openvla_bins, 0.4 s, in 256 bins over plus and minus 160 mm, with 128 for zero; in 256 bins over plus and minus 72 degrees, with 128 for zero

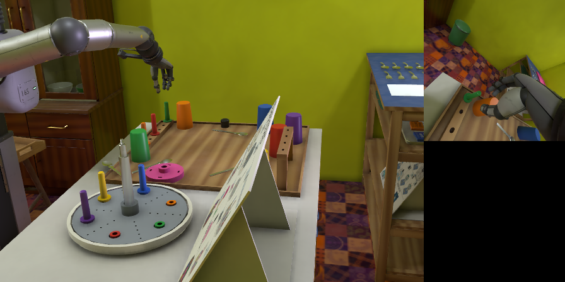R -161 -172 1527, 4 93 36, 48 -34 81, 29, tips 13 18 104, 20 61 106, 5 60 105, -8 34 55. Base. Camera 1336, -4 -93 -37

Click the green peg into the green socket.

131 138 142 127 120 125 92 128 128 128 128 128 128 128 128 128 128 128 128 128 128 128
